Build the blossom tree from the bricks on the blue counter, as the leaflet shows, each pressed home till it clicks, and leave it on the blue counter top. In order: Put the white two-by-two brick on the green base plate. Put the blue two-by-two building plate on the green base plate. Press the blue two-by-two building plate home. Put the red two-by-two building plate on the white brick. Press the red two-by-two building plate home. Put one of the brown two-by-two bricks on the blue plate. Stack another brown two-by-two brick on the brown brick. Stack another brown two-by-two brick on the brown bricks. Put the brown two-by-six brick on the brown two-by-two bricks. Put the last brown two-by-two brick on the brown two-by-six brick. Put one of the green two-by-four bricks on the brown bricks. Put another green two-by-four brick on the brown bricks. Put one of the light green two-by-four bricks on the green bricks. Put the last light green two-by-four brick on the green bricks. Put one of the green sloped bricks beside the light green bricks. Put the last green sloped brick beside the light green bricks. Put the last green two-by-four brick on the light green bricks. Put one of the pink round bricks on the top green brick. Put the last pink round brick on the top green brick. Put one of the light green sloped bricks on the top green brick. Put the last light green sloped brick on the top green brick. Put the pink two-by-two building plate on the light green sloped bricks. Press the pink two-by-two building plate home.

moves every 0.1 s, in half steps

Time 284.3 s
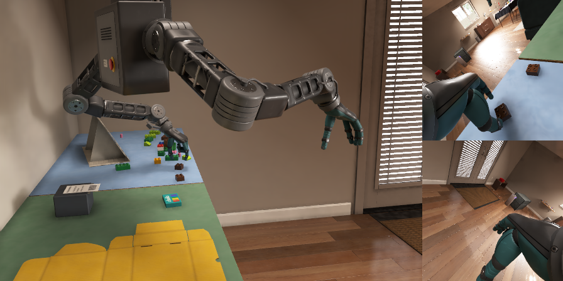C514 R597583556499600500589501546096t515488623i521606624m504606625r487607622e516537476 L460630691501600500404501527032t515486624i515421625m506456574r490460566e360556662

L499528498500498500500
L499530498500498500500t500495500i500505500
L500528500
L500522500t500495500i500505500
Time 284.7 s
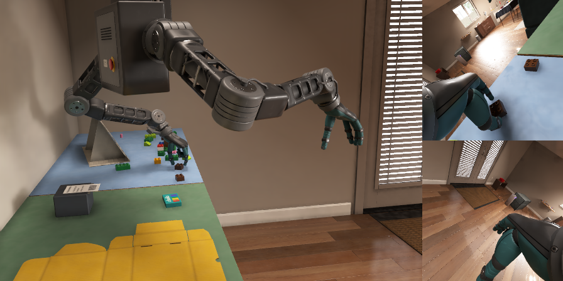C514 R597583556499600500589501546096t515488623i521606624m504606625r487607622e516537476 L459635691501600500403501526026t515482624i515425626m506456574r490460566e361557662

L500514500t500496500i500506500
L500508500t500496500
L500504500i500506500
Lt500497500i500506500
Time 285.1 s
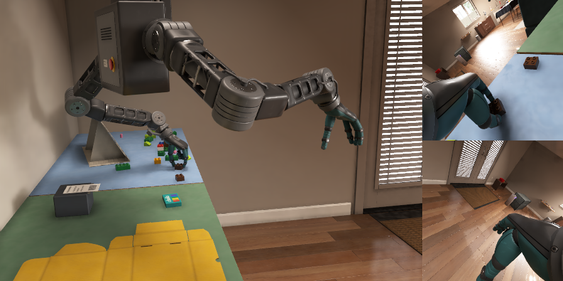C514 R597583556499600500589501546096t515488623i521606624m504606625r487607622e516537476 L459637691501600500403501526019t515478624i515432626m506456574r490460566e362558662

Lt500496500i500506500
Lt500499500i500501499
Lt501496499i501506498
Lt501490498i501511497m500500497r500500497
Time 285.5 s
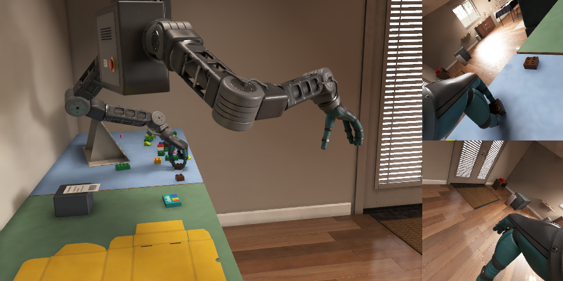C514 R597583556499600500589501546096t515488623i521606624m504606625r487607622e516537476 L459637691501600500403501526017t515477624i515434625m506456574r490460566e362558662

Lt501486497i502515496
Lt501486497i502513496m500500497r500500497
Lt501485497i502513497m500500497r500500497
L499484503m500500497
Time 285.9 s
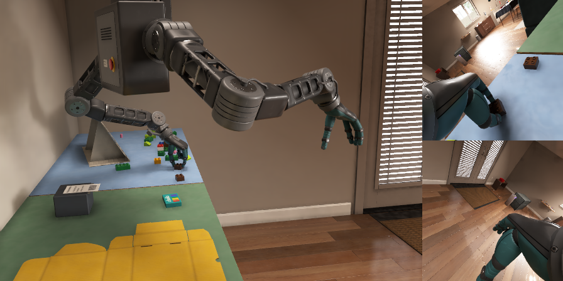C514 R597583556499600500589501546096t515488623i521606624m504606625r487607622e516537476 L459637691501600500403501526016t515477624i516435625m506456570r490460561e362558662

L499458505500498500500m500500497r500500497e488490496
L491434531500496500500e484482505
L482424570500492500500i502514496m500500497r500499497e484478524
L471430611500490500500e490476541
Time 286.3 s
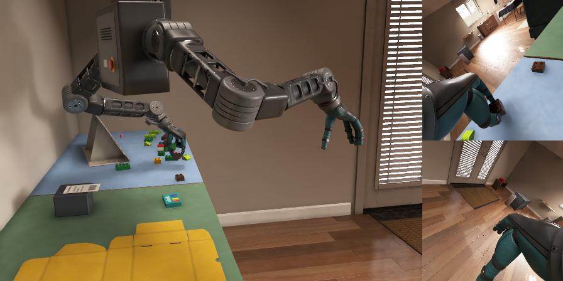C514 R597583556499600500589501546096t515488623i521606624m504606625r487607622e516537476 L458626697501600500403501523016t515476624i515435626m506456567r490459559e359555663

L468444632500488500500
L466460640500486500500m500500497r500499499
L464470641500484500500
L463476644500484500500
